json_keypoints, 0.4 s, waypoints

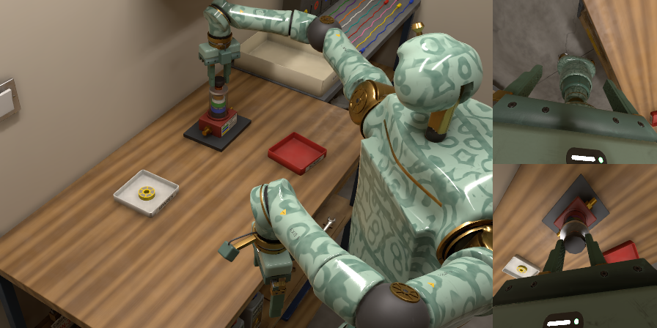R 341 -692 186, 0 0 -100, -96 -27 0, 36. L 399 101 237, 0 0 -100, 0 -100 0, 110. Base. Camera 628 762 1118, -20 -74 -64, -97 22 4
{"right": {"points": [340.7, -693.0, 306.5, 368.1, -684.8, 186.6, 313.8, -700.1, 186.4]}, "left": {"points": [399.5, 101.2, 356.6, 399.3, 36.3, 236.5, 399.2, 166.3, 236.6]}, "base": [0.0, 0.0, 0.000]}

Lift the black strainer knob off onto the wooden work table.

{"right": {"points": [341.1, -694.5, 306.0, 351.6, -673.8, 186.3, 332.8, -713.1, 185.8]}, "left": {"points": [399.3, 101.1, 356.6, 399.2, 36.1, 236.6, 399.2, 166.1, 236.7]}, "base": [0.0, -0.1, 0.000]}
